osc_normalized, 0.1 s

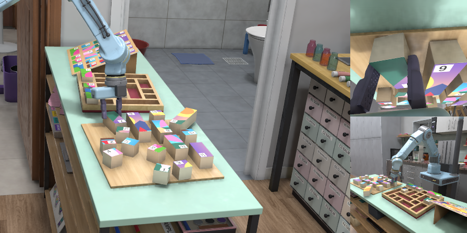R 611 42 46, 11 -21 -97, 88 47 0, 39. Base. Camera 678 -1659 763, 6 92 -39, 99 -3 10

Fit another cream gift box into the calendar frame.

[0.000, 0.000, 0.016, 0.000, 0.000, 0.000, 0.09, 0.000, 0.000, 0.000]
